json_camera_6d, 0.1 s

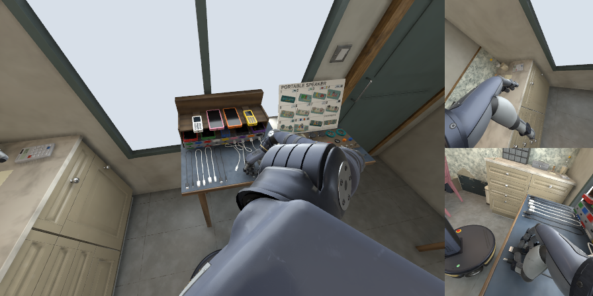R 156 137 786, 2 91 42, -99 8 -11, 4, tips 19 33 106, 18 60 108, 6 44 70, -10 40 63, -21 39 56. L -479 -11 319, 0 65 76, 79 46 -39, 96, tips 15 12 123, 21 -106 124, 4 -106 125, -13 -107 122, -28 -104 102. Base. Head -53 50. Camera 690, 0 -65 -76
{"right": {"position": [0.156, 0.137, 0.786], "rotation": [0.136, 0.411, -0.901, -0.990, 0.079, -0.113], "gripper": 0.004, "thumb": [0.019, 0.033, 0.106], "index": [0.018, 0.060, 0.108], "middle": [0.006, 0.044, 0.070], "ring": [-0.010, 0.040, 0.063], "little": [-0.021, 0.039, 0.056]}, "left": {"position": [-0.479, -0.011, 0.319], "rotation": [0.608, -0.606, 0.513, 0.794, 0.463, -0.393], "gripper": 0.096, "thumb": [0.015, 0.012, 0.123], "index": [0.021, -0.106, 0.124], "middle": [0.004, -0.106, 0.125], "ring": [-0.013, -0.107, 0.122], "little": [-0.028, -0.104, 0.102]}, "base": [0.000, 0.000, 0.000], "head": [-0.917, 0.868]}

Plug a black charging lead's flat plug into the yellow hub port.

{"right": {"position": [0.159, 0.121, 0.797], "rotation": [0.138, 0.410, -0.902, -0.990, 0.075, -0.117], "gripper": 0.000, "thumb": [0.018, 0.035, 0.105], "index": [0.018, 0.057, 0.106], "middle": [0.006, 0.044, 0.067], "ring": [-0.010, 0.041, 0.060], "little": [-0.020, 0.040, 0.054]}, "left": {"position": [-0.479, -0.011, 0.319], "rotation": [0.608, -0.606, 0.514, 0.794, 0.463, -0.393], "gripper": 0.096, "thumb": [0.015, 0.012, 0.123], "index": [0.021, -0.106, 0.124], "middle": [0.004, -0.106, 0.125], "ring": [-0.013, -0.107, 0.122], "little": [-0.028, -0.104, 0.102]}, "base": [0.000, 0.000, 0.000], "head": [-0.917, 0.868]}
